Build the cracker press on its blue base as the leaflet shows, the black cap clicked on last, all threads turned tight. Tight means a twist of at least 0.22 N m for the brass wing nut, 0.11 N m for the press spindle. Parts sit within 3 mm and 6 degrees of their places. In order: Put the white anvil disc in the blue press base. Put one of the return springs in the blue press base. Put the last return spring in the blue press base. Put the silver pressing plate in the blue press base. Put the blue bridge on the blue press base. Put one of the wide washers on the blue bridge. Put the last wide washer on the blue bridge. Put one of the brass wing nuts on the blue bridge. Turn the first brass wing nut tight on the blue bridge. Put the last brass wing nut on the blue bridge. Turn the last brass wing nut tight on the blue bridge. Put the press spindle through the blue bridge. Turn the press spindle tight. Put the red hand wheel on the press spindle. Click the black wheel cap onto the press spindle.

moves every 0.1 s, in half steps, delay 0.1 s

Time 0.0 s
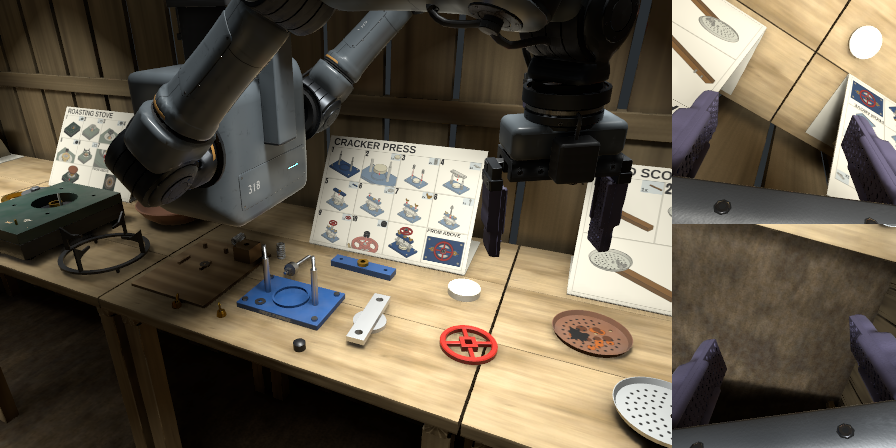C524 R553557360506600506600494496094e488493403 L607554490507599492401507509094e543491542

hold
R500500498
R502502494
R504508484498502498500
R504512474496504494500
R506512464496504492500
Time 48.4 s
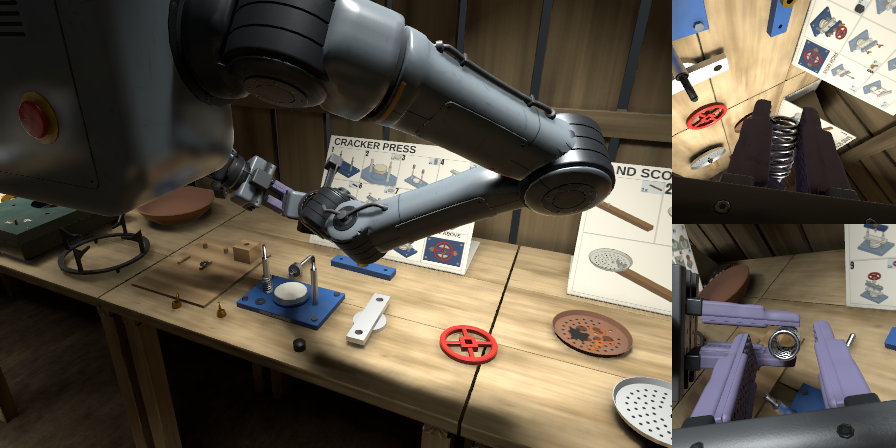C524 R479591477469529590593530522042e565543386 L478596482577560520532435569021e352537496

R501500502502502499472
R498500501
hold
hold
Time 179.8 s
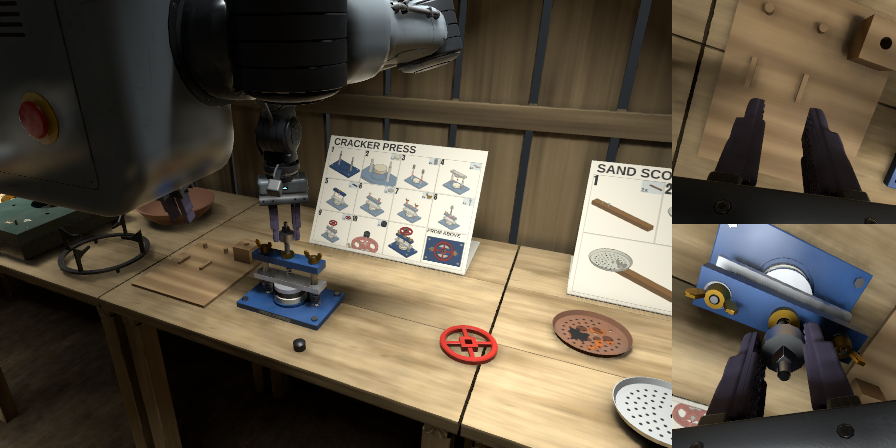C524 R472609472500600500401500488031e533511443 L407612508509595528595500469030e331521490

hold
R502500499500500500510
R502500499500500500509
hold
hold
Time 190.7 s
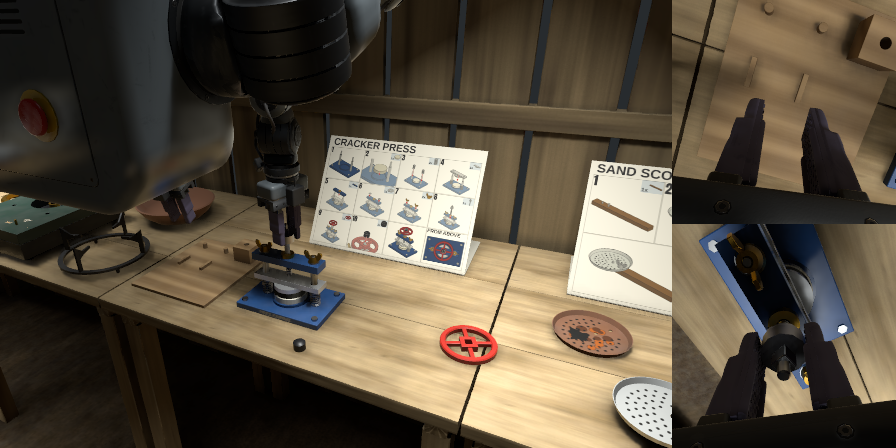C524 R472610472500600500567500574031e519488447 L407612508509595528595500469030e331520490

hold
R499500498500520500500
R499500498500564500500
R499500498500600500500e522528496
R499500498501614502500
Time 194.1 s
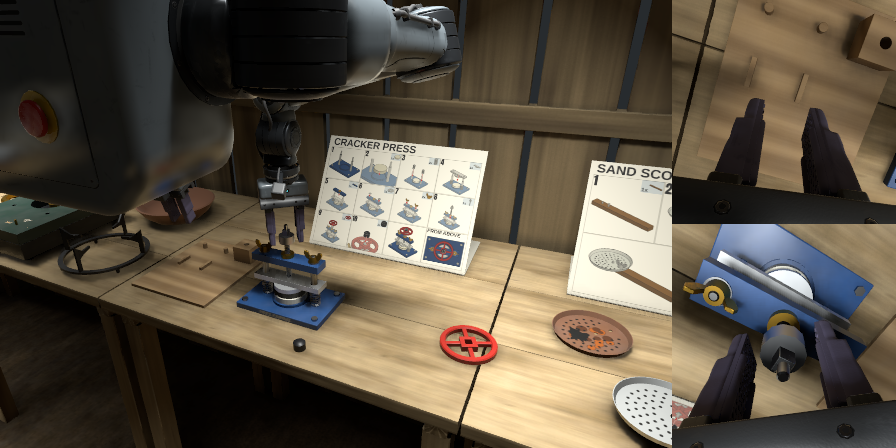C524 R472610472500600500403500476046e533514443 L407613508509595528595500469030e331521490

hold
R500486500500500500486e499476503
R502466499500498500500e498452505
R510440498502492499500e510434498
R522430490502484499500e518418487
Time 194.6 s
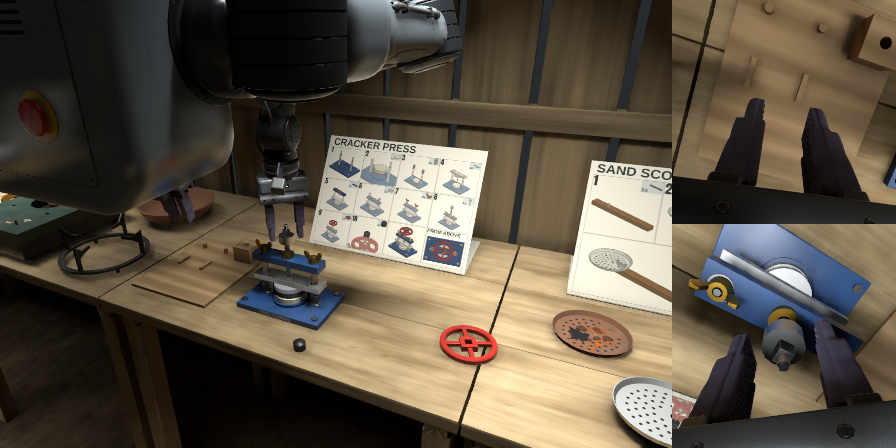C524 R472606472500600500403500476046e533509443 L407612508509595528595500469030e331521490

R549462482501464497500e533436476
R572506471501446493500e548474466
R582530468503438492500
R584542467503438492500
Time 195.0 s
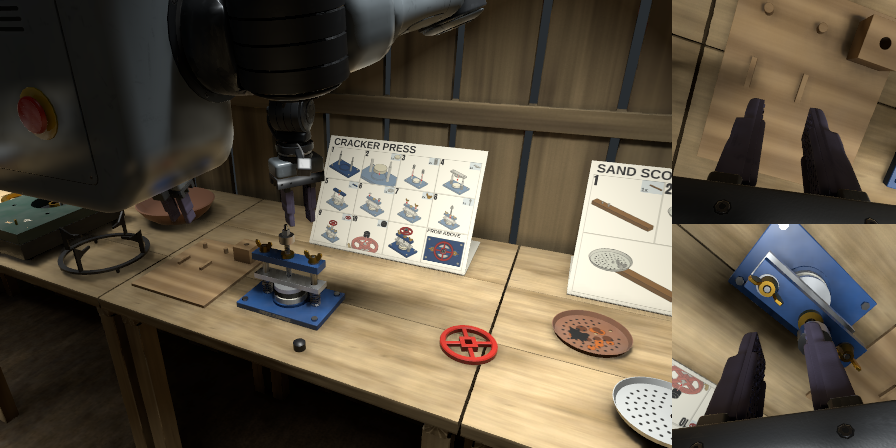C524 R482599468503600503413504451032e540497438 L407612508509595528595500469030e331520490

R584544467500438491500
R582544468500438491500
R582544468500438491500
R584544467500438491500e551526443
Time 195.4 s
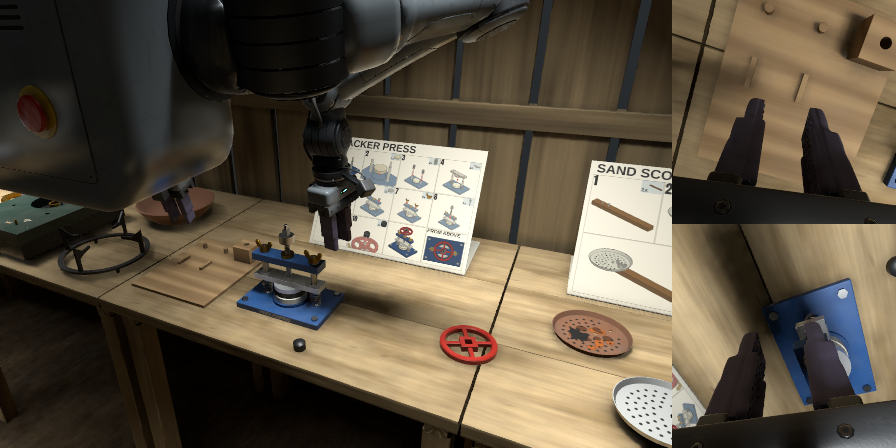C524 R501608461507600506446509416032e551499429 L407612508509595528595500469030e331520490

R582544468499438489500e553538433 Le500506500
R584544467499438487500e553548424
R582542468499438487500e550544419
R582544468499438487500e539542418
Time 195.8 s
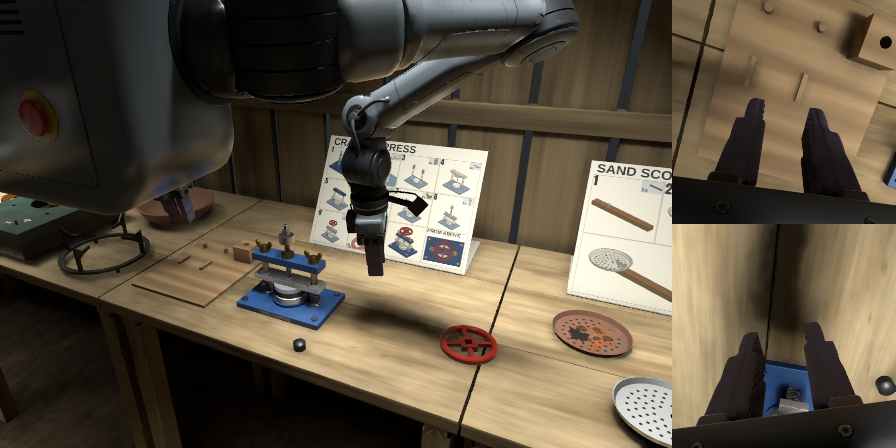C524 R520618454511599510491511401032e563507414 L407612508509595528595500469030e331520490

R584544467498438486500e535538415
R583544470496438486500e528532418
R582546468496440486500e523526421
R577546471496444486500e515528429
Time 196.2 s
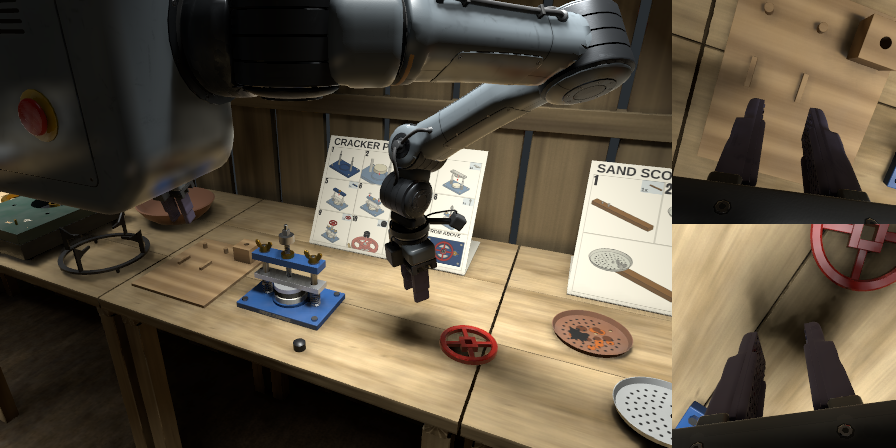C524 R539628447515598513539507408032e571515396 L407612508509595528595500469030e331521490

R556546478498458490500e507530448
R532544487499476494500
R513532494500490496500
R503520501500496500500
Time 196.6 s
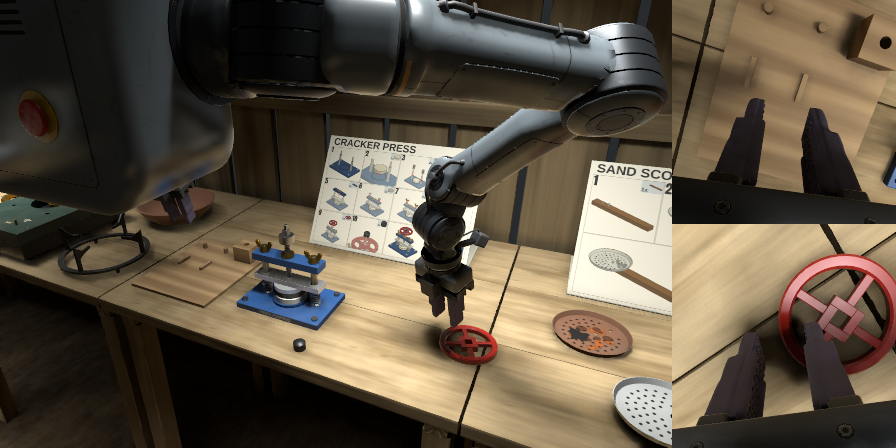C524 R551638442518597516566500425032e573521385 L407612508509595528595500469030e331521490

hold
R498502501500500500500
hold
R500500500
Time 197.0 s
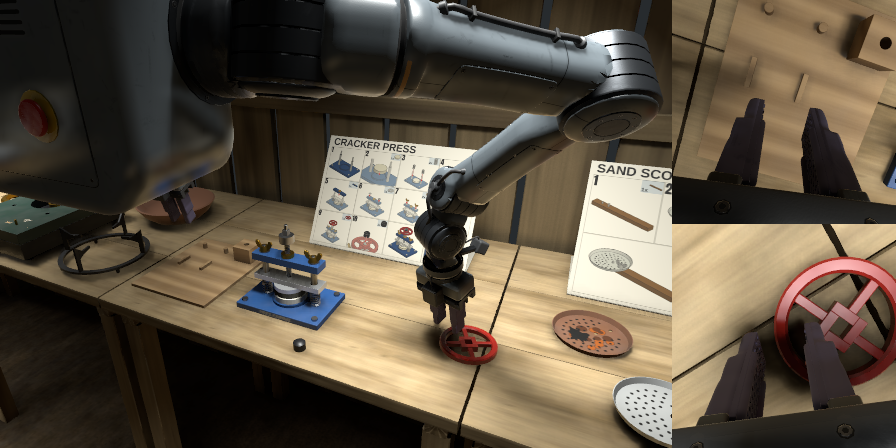C524 R552641442518597516567500426032e572522386 L407613508509595528595500469030e331521490

R500500500500500500490
R500508500
R499516503
R502520504
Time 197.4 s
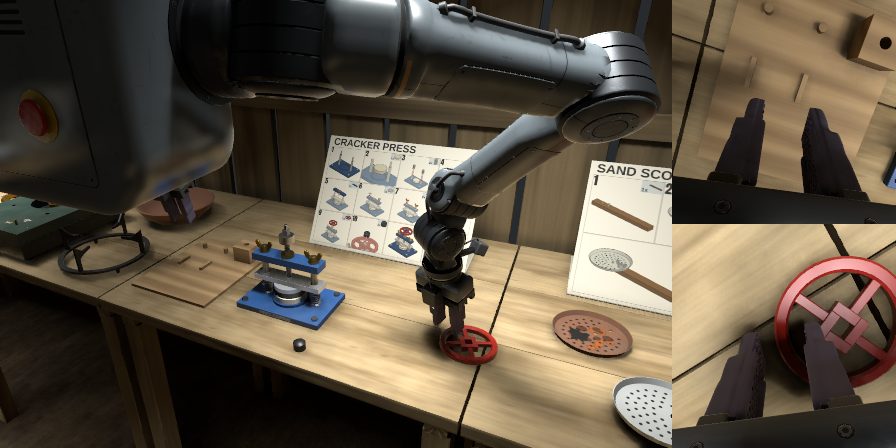C524 R552642442518597516567500426032e572522386 L407613508509595528595500469030e331521490

R504522503
R504518503
R501510502
hold
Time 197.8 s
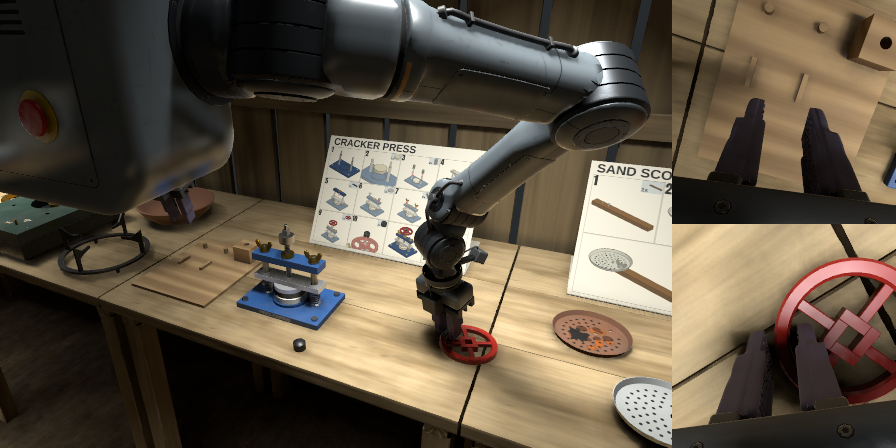C524 R552647443518597516567500426022e571525388 L407613508509595528595500469030e331521490

hold
hold
R500500500502500499478
hold
hold
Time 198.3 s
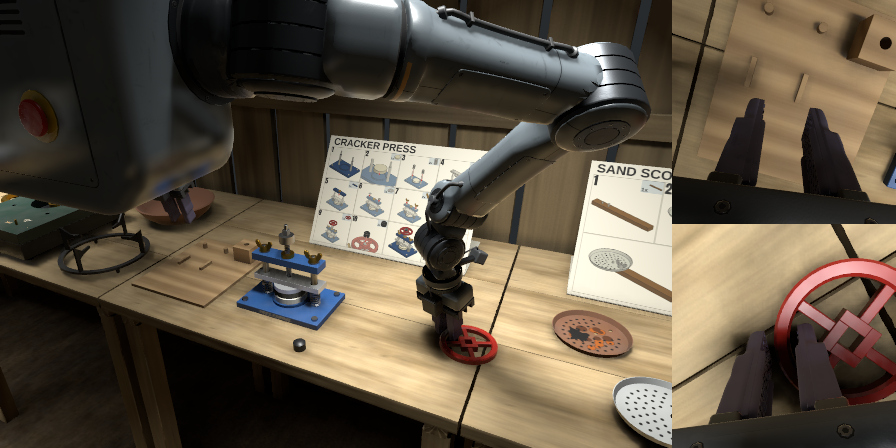C524 R552647443518597517567500426022e571525388 L407613508509595528595500469030e331521490

hold
hold
hold
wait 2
R498484501500498500500
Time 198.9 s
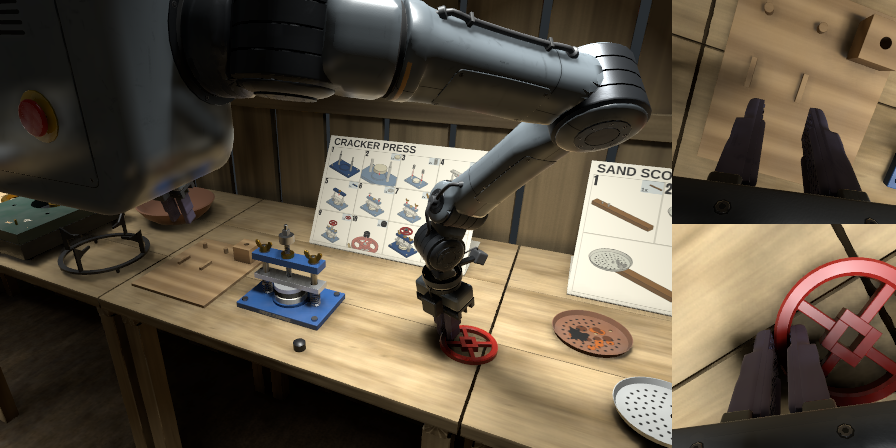C524 R552647443518597517567500426012e571525388 L407613508509595528595500469030e331521490

R490466502498496501500
R462450513497486499500
R430440524496474500500
R407438528496466502500e493476545
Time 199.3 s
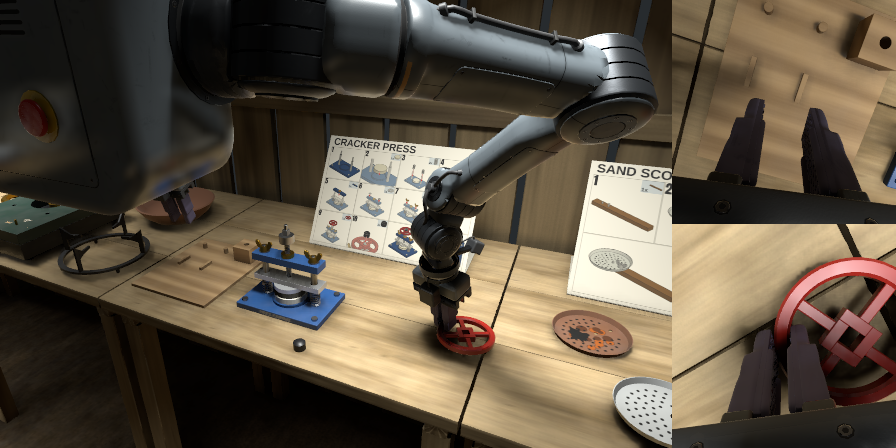C524 R548640444517597518571500429012e572522388 L407613508509595528595500469030e331521490

R402436531496464502500
R399436530496464502500
R397438530496464502500
R397438530498462501500e469476576
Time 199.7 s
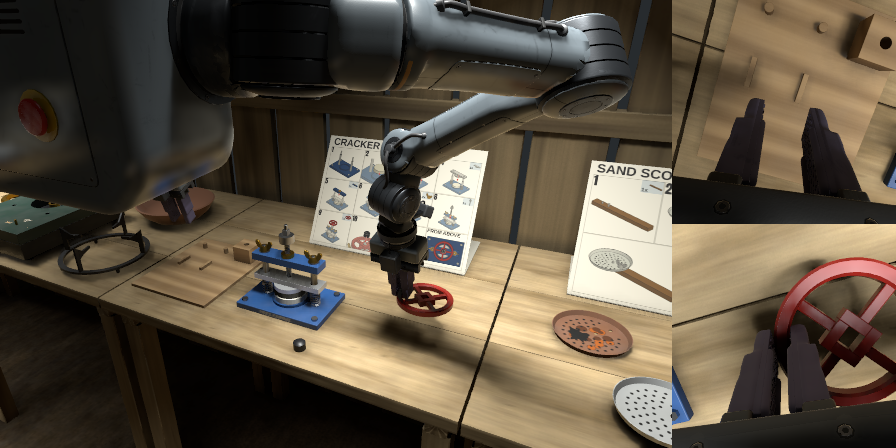C524 R527626450511598519587500451012e569517399 L407613508509595528595500469030e331521490

R397438530498462501500e463470581
R398436532501464502500e460470576
R400438531501464502500e452470573
R399438530500462500500e447466576
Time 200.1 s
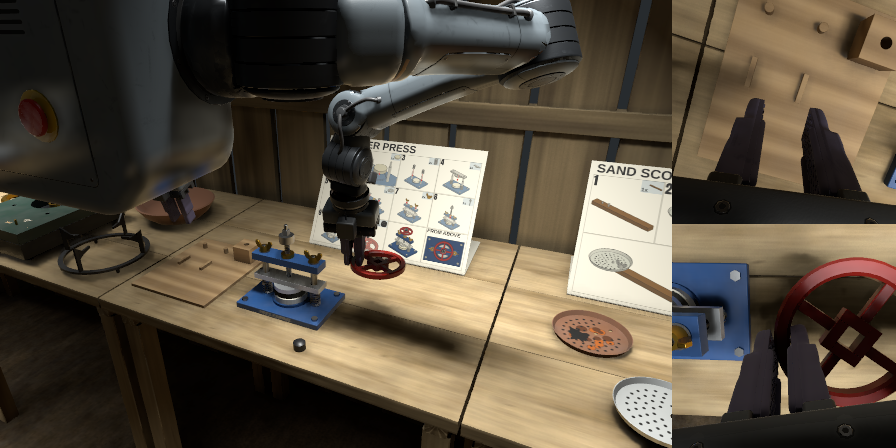C524 R504612457504598521597500477012e561512416 L407613508509595528595500469030e331521490

R397436530502462499500e442468574
R399436530503464501500e438464566
R399438530503464501500
R398448532504462500500
